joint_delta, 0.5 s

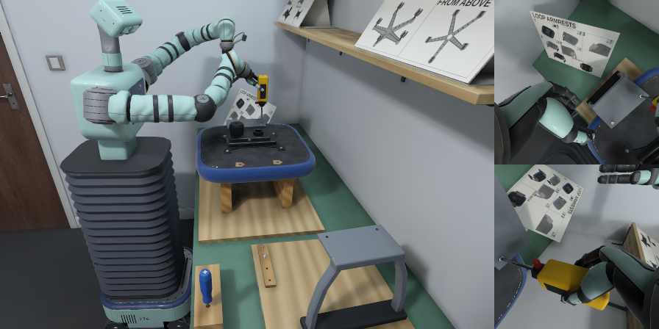R joints 88 9 -47 74 62 -76 -2, 574 168 416, 73 -7 -68, 10 99 2, 37, tips 8 12 106, 18 61 106, 4 63 107. L joints 97 84 -67 102 -108 124 -85, 440 270 452, 6 -68 -73, 7 -73 68, 52, tips 12 -7 104, 18 -72 105, 3 -71 105. Torso joints 298. Base. Camera 472 -1149 767, 3 88 -48, 100 -3 0

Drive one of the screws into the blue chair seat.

R491523522494595550333485t516525495i499489498m500489498 L500501500501500500500499t500500500i500500500 B500500500
